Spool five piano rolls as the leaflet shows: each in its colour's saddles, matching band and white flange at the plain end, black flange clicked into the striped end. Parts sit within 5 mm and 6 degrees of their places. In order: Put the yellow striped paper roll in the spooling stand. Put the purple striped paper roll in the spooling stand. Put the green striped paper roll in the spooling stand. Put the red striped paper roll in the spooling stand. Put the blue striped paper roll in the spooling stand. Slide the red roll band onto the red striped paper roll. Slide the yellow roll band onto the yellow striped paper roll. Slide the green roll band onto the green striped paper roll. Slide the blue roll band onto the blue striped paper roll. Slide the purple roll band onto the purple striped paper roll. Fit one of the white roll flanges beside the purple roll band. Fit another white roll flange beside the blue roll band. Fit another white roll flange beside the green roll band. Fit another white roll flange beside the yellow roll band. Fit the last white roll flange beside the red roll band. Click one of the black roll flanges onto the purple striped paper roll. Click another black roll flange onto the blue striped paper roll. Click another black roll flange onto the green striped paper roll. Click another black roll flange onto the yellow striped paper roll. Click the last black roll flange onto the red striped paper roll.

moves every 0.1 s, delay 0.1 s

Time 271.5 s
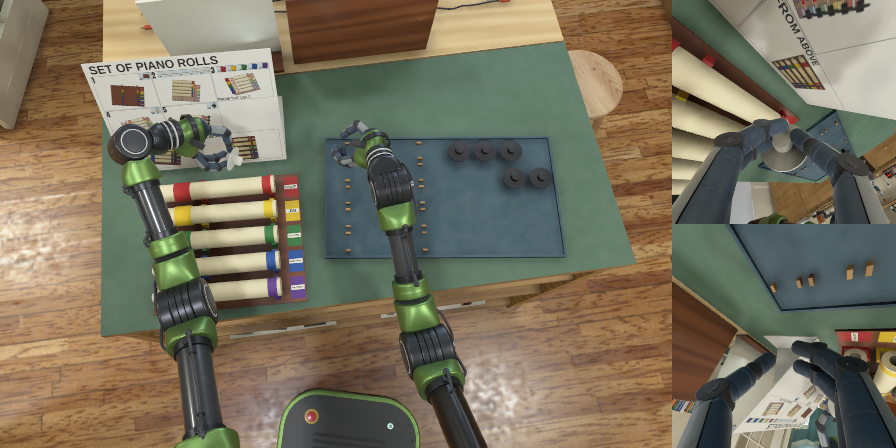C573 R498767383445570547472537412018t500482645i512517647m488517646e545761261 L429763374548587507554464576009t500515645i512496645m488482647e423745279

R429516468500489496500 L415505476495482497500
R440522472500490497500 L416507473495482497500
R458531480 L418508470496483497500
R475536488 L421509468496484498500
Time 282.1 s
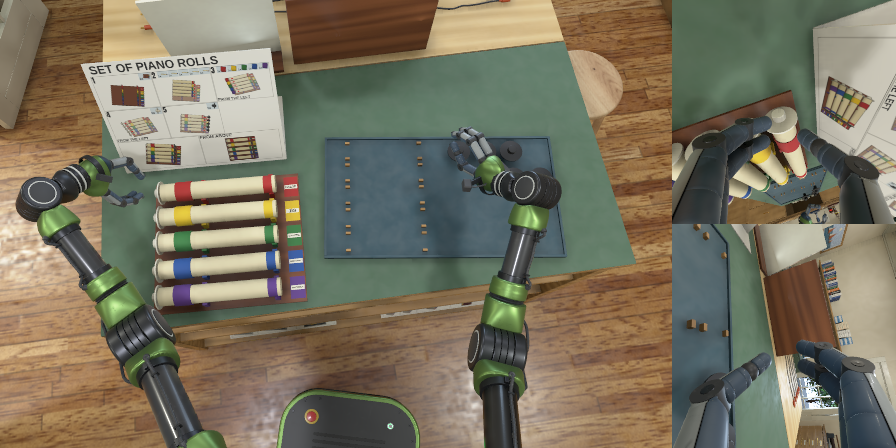C573 R576764385448517584511404526028t500477645i512522647m488522647e585761262 L381773359543589516521472594028t500523645i512478646m488478647e406748267

R568502494476533529500
R571505490477533529500
R572507486477533530500
R573509481478533531500
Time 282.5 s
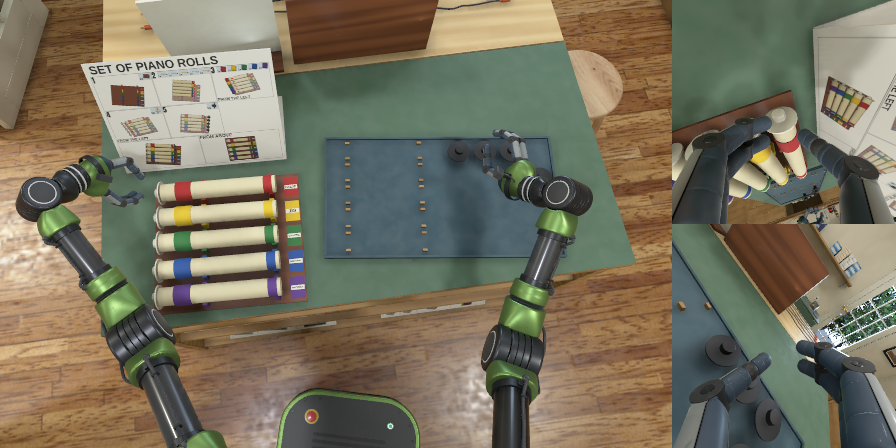C573 R601765383477530593556427538028t500477645i512522647m488522647e594760261 L381773359543589516521472594028t500523645i512478646m488478647e406748267

R572510477479532531500
R566510474481528530500
R557509474484524526500
R544507478488518521500
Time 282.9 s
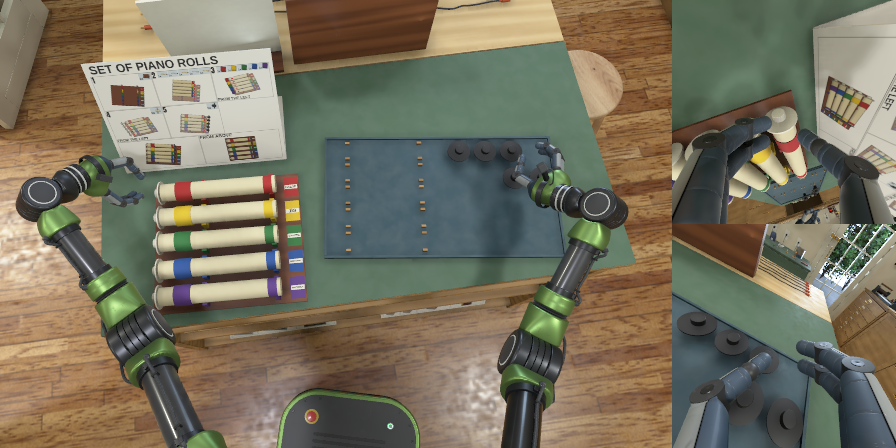C573 R623769376494545589587458527028t500477645i512522647m488522647e602759257 L381773359543589516521472594028t500523645i512478646m488478647e406748267

R531505483492513515500
R518503489
hold
hold
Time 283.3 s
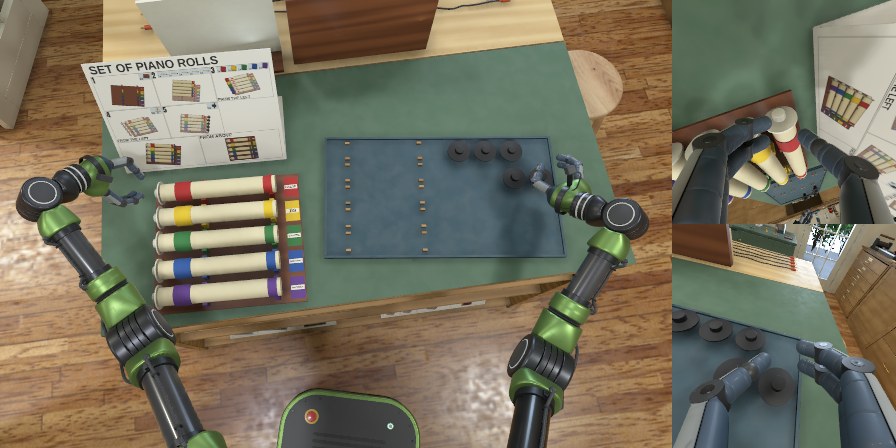C573 R630770372498551586594471520028t500477645i512522647m488522647e606759256 L381773359543589516521472594028t500523645i512478646m488478647e406748267

hold
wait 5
R501511500500500501500
R501523500
R501533500
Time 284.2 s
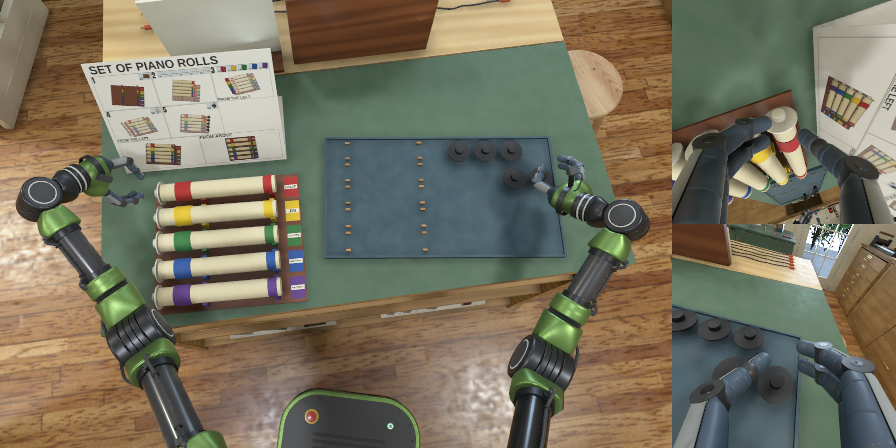C573 R631771372498551586594471519028t500477645i512522647m488522647e606759255 L381773359543589516521472594028t500523645i512478646m488478647e406748267

R501536500
R500533499
R500526499t500504500i500495500m500496500
R500515498t500505500m500495500
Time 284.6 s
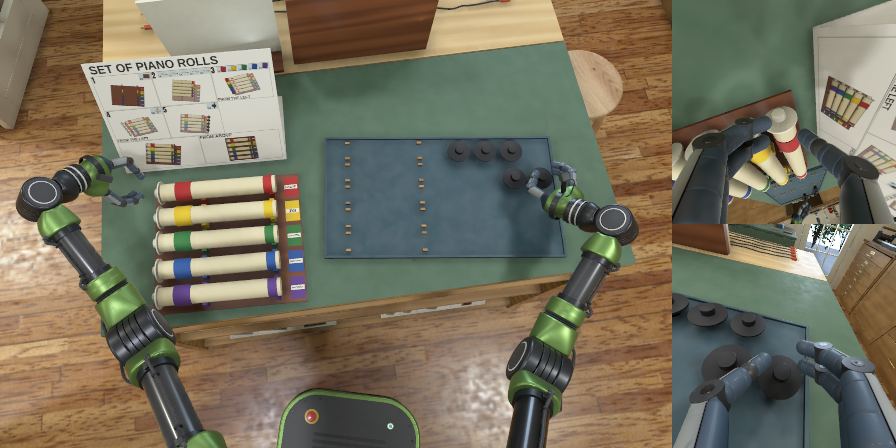C573 R631782372497551586594472519028t500477645i512522647m488522647e605761254 L381773359543589516521472594028t500523645i512478646m488478647e406748267

Ri500494500m500495500
Rt500505500i500494500m500495500
Rt500505500i500494500m500495500
Ri500494500m500499500
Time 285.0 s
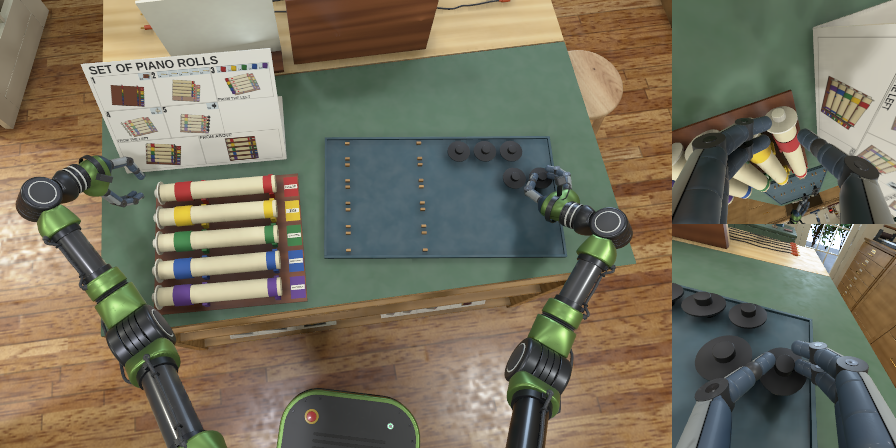C573 R631786372497551586594472519018t500482645i512516647m488518647e605762254 L381773359543589516521472594028t500523645i512478646m488478647e406748267

Rt500499500i500494500
Ri500494500
Ri500494500
Rt500503499i500498499m500496499
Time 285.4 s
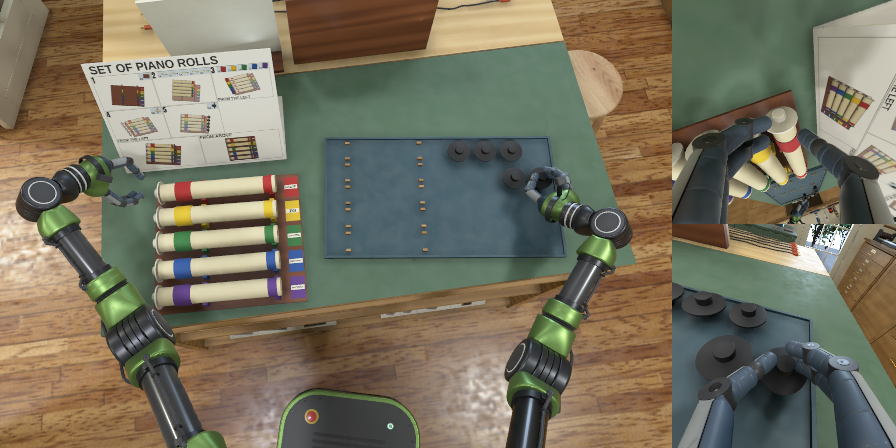C573 R631786372497551586594472519013t500483646i512509647m488518647e605762254 L381773359543589516521472594028t500523645i512478646m488478647e406748267

Rt500508497i500496497m500493497
Rt500513495i500494496m500489496
R500498499t500513495i500493497m500488496
R500488499t500507498i500498499m500490497
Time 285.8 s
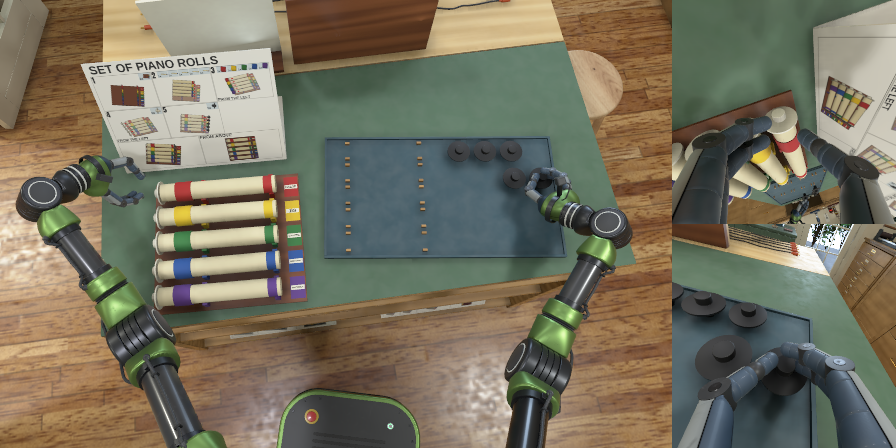C573 R631786372497551586594472519008t500486644i512504645m488518647e605762254 L381773359543589516521472594028t500523645i512478646m488478647e406748267

R500475499t500502499i500503501m500492497
R497454501502498498500t500502500m500491497
R491441501505494496500
R477447503512484490500m500492498
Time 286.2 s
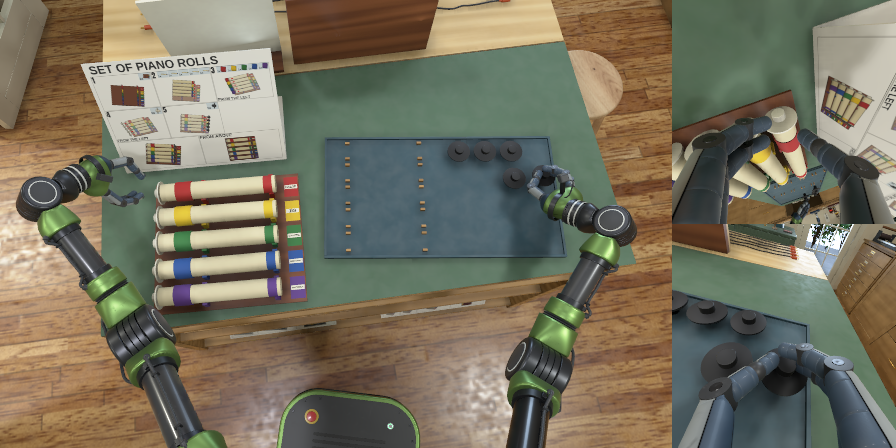C573 R631780372497551586594472520008t500486645i512503644m488518647e605761254 L381773359543589516521472594028t500523645i512478646m488478647e406748267

R462464504519475484500
R448480502525468480500
R440489499528465478500
R433494493530464478500t500506498i500499500
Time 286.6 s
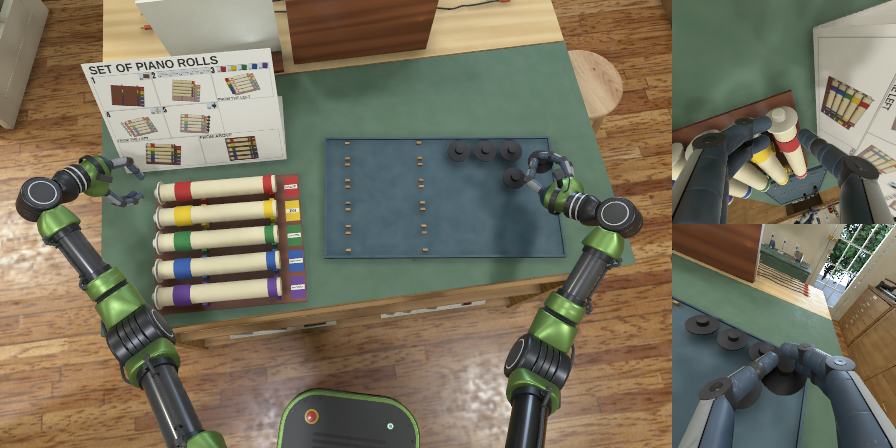C573 R621766374484537591583454533009t500485645i512504645m488517647e603760256 L381773359543589516521472594028t500523645i512478646m488478647e406748267

R430495488531464479500t500508497i500498499m500491497
R425497482532464479500t500509496i500497499
R424496478532464479500t500510496i500497499m500489496
R421497475533465480500t500508497m500490496
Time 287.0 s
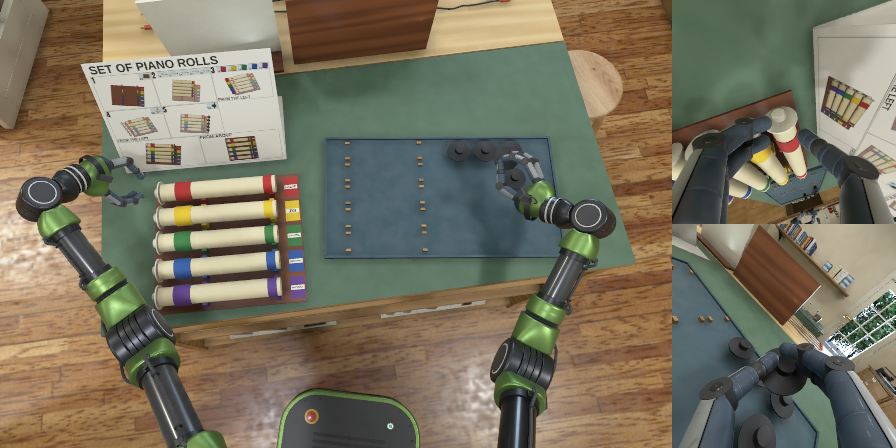C573 R598764371454514588553425540008t500486645i512503644m488518647e597766254 L381773359543589516521472594028t500523645i512478646m488478647e406748267

R421497472533465480500t500508497m500488496
R421497469533465480500t500506498m500489496
R421497466533465479500t500502499i500503501m500492497 L500498497t500496500i500504500m500504500
R422498464533465479500 L498495490501502500500t500495500i500505500m500505500
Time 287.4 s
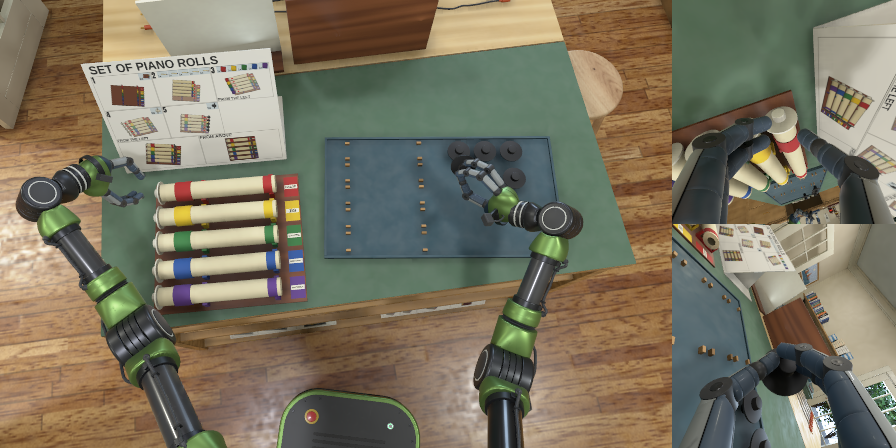C573 R572762363426500567521405523006t500487645i512501643m488518647e589771252 L381773359543589516521472594028t500523645i512478646m488478647e406748267

R423498463533465479500 L496492479502503499500t500495500m500505500
R426499463533465479500t500504499m500493498 L499490461505504498500t500497499m500503499
R428500462533464480500 L503492443508503496500t500499500i500501500m500501500
R431501462533464480500 L505496428512502497500m500501500
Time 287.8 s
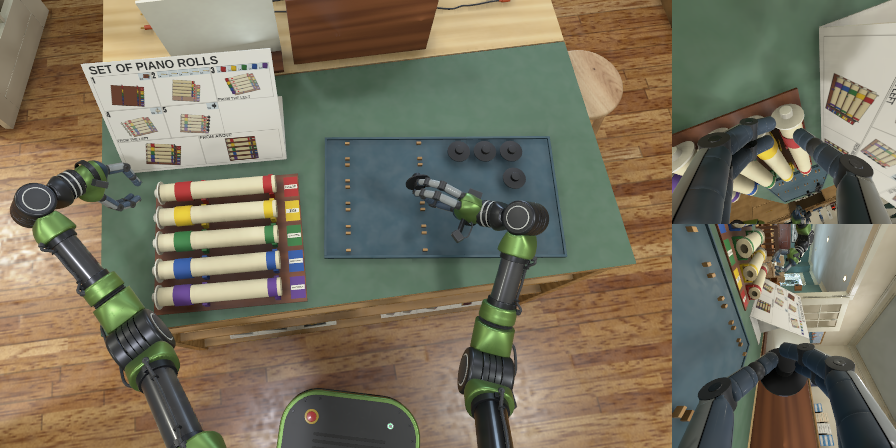C573 R546762351406501534495401490009t500485645i512504644m488517647e580774251 L380772354544588517523470592019t500518645i512483646m488483647e405751264

R433502461533464480500 L505499420515499498500
R436503462533464480500 L503501416516497500500
R439504462532464480500 L500502414515494500500
R442505463532464480500 L501503414513493499500
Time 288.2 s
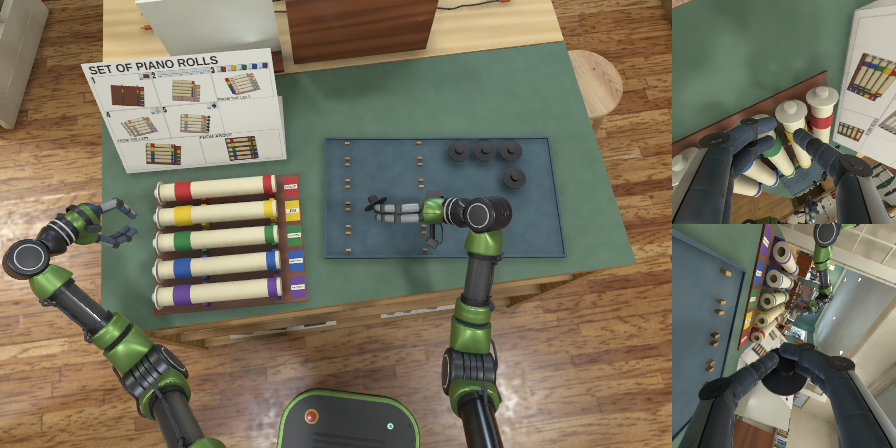C573 R524763339402517498486414451009t500485645i512504644m488518647e571774252 L381771332546584531522456587018t500518645i512483646m488483647e409770247

R444505464532464481500 L505505417511492496500
R446506465532464482500 L510513429508493495500
R447506465532464482500 L513523444506494494500
R449507465532463483500 L513531464
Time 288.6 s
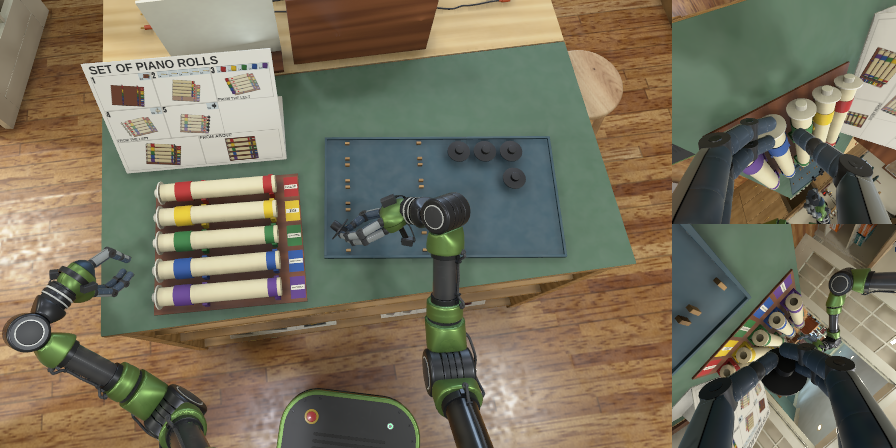C573 R506766327414543472496439421009t500485645i512504644m488518647e561773253 L381773306544578545514444582018t500518645i512483646m488483647e417784227

R451507466532464483500 L511534481502498497500
R455506469529466485500 L510528493
R461506472525471488500 L510519497
R471508478518479492500 L511509499
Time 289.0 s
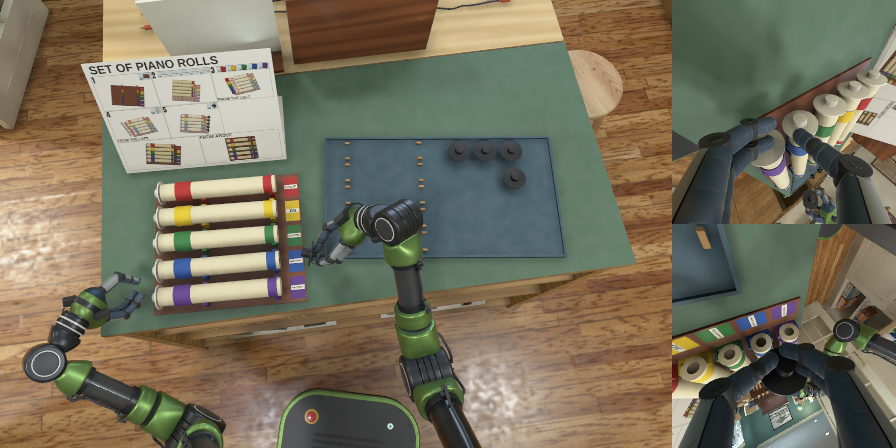C573 R490769316439569462522468408009t500485645i512504644m488518647e549772252 L385783298545574549509441580018t500518645i512483646m488483647e426790219

R480511484511488495500 L511503500
R489509490 L509500500
R495506494
hold
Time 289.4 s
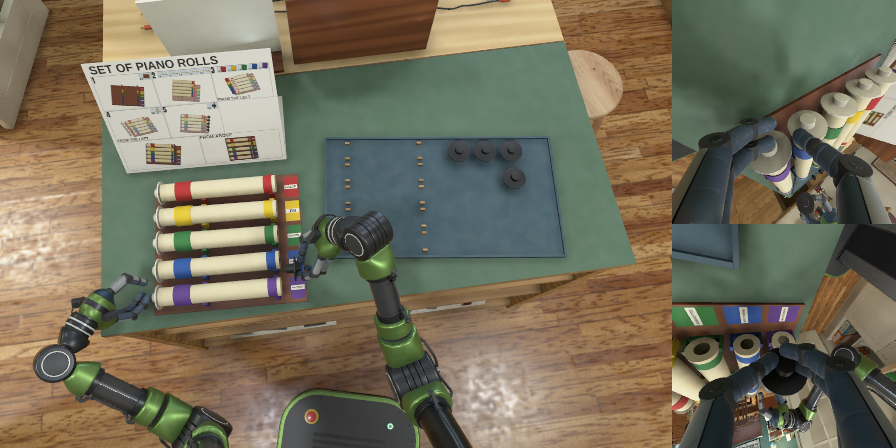C573 R483772310452580463536480409009t500485645i512504644m488518647e543773249 L388785298545574549509441580018t500518645i512483646m488483647e429791218

hold
R501499499 L501499499
hold
hold
hold
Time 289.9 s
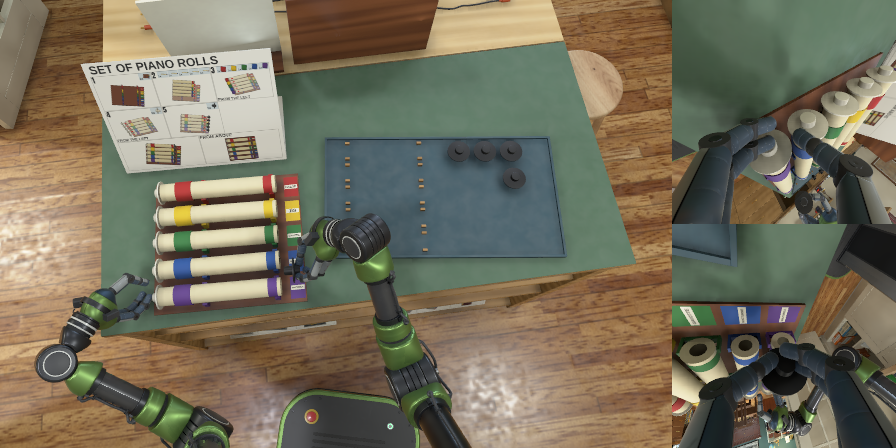C573 R482773310452580464537481409009t500485645i512504644m488518647e543774248 L388785298545574549509441580018t500518645i512483646m488483646e429791218

hold
R500507495500499497500
R500516492501499493500
R499526487501498489500
R499531485501498487500
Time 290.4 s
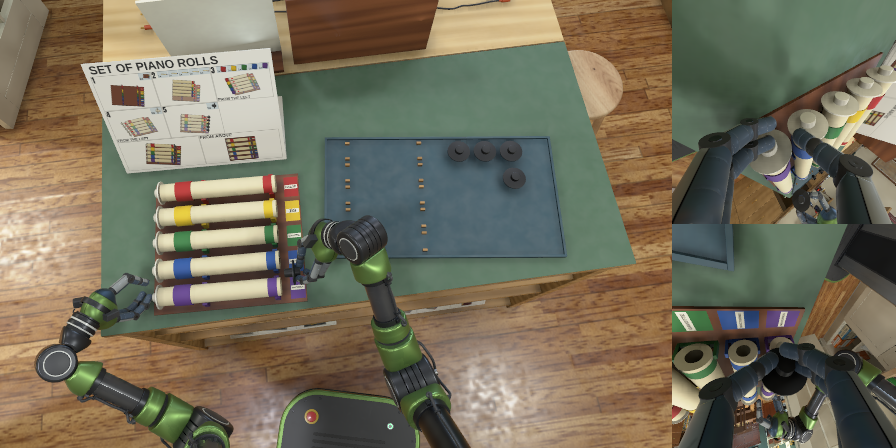C573 R482776309455582464537479409009t500485645i512504644m488518647e543774247 L388785298545574549509441581018t500518645i512483646m488483646e429791218

R499530486501498488500
R498524488501499490500
R497516492
R495509495
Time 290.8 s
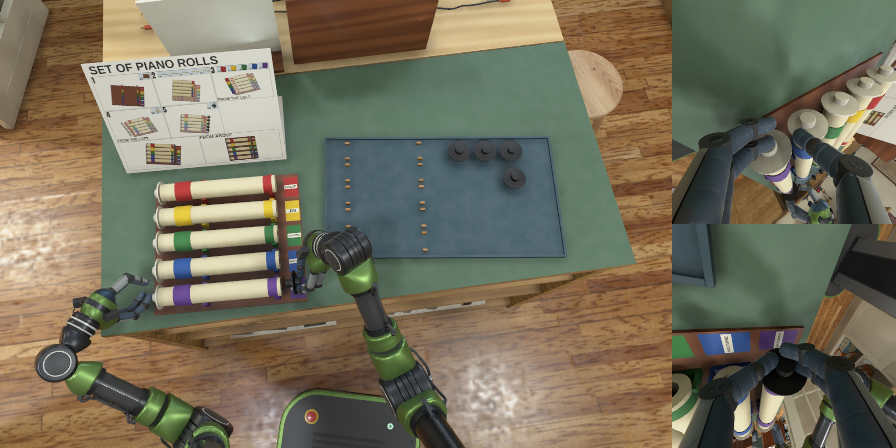C573 R481785305467587464535476410009t500485645i512504644m488518647e541776243 L388785298545574549509441580018t500518645i512483646m488483647e429791218

R496505497
hold
hold
hold
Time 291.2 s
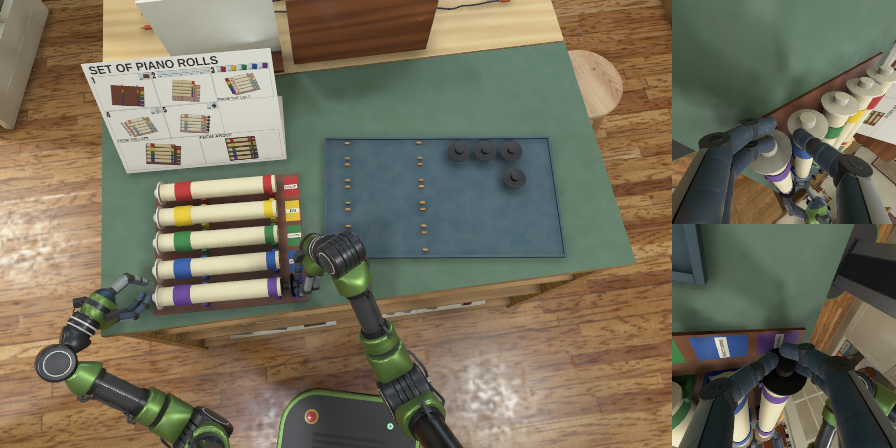C573 R480787304468588464535475410009t500485645i512504644m488518647e540777242 L388785298545574549509441580018t500518645i512483646m488483646e429791218

hold
R500499499
R498499500
R497499500
R496499499
R496499499
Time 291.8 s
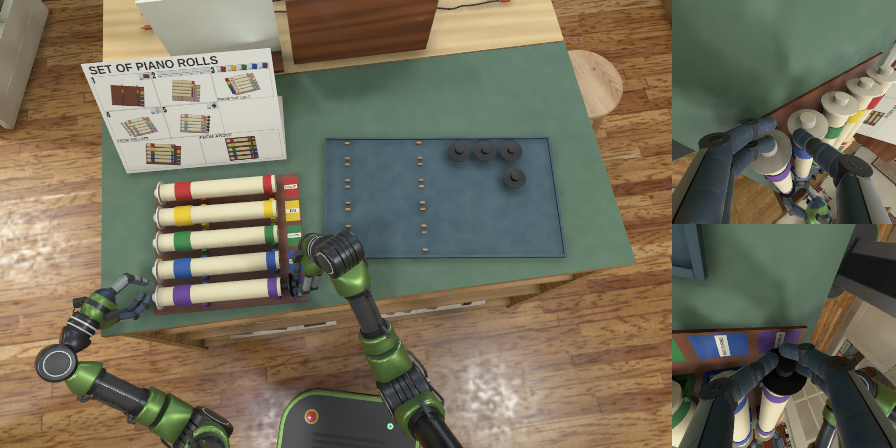C573 R479787304468588464535475410009t500485645i512504644m488518647e539776242 L388785298545574549509441580018t500518645i512483646m488483646e429791218

R496499498
R497499499500500501500
R498500499500500502500
R499500499500500503500
